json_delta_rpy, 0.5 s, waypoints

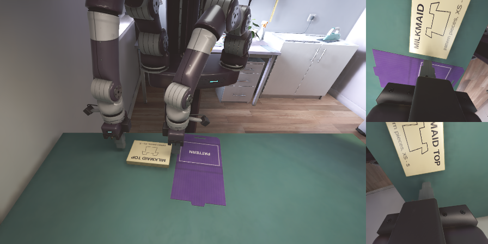R 367 -340 45, 0 0 -100, 96 -26 0, 0. L 421 -148 44, 1 0 -100, -97 26 -1, 0. Base. Camera 814 -234 516, -74 19 -64, 20 98 6

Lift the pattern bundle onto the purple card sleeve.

{"right": {"position": {"x": 0.8, "y": 0.9, "z": -4.7}}, "left": {"position": {"x": 1.0, "y": 10.8, "z": -4.0}, "rotation": {"roll": 0.0, "pitch": 0.1, "yaw": -0.5}}}
